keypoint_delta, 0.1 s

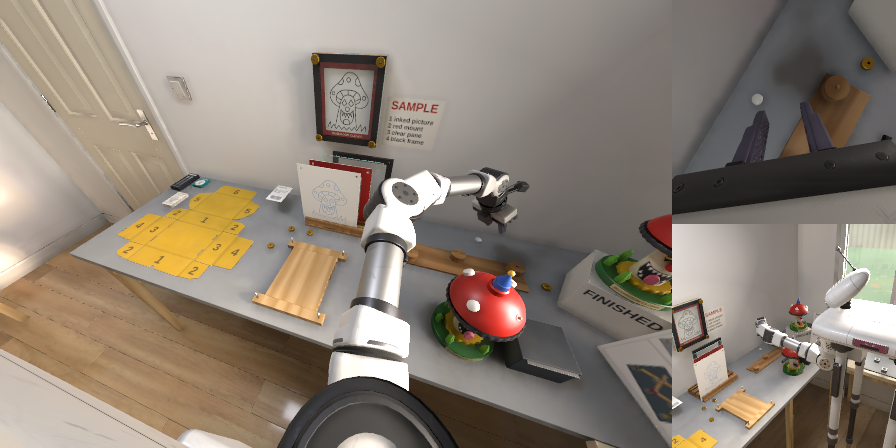R 531 510 545, 53 84 13, 38 -11 -92, 38. Base. Head 18 43. Camera 1415, 0 68 74, 100 0 0

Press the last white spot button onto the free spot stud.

R514540515494486533509493540 B500500500
